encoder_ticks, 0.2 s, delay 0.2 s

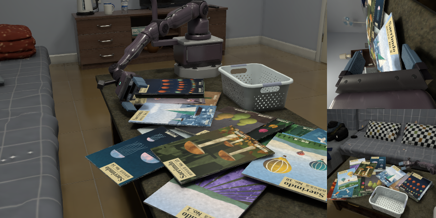R joints 57 94 0 27 83 63 -45, 481 -437 77, 93 20 -32, -23 -38 -90, 94. Camera 1714 -707 503, -90 27 -35, 30 95 -3
2693,3116,2052,2359,2996,2763,1538,94

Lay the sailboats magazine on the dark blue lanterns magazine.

2681,3119,2067,2389,3006,2743,1504,94
